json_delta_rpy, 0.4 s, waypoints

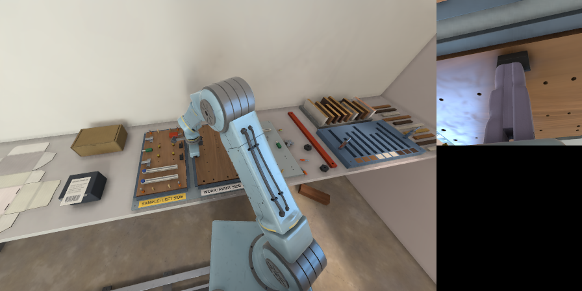R 492 317 49, 0 0 -100, 98 22 0, 0. Base. Head 2 49. Camera 17 186 657, 65 2 -76, 3 -100 0

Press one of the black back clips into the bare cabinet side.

{"arm": {"position": {"x": -20.9, "y": -38.9, "z": 27.2}, "rotation": {"roll": 2.3, "pitch": 1.9, "yaw": 7.2}, "grip": 0.38}, "base": {"forward": 0.0, "left": 0.2, "turn_left": 0.0}, "head": {"pan": -0.1, "tilt": 0.0}}
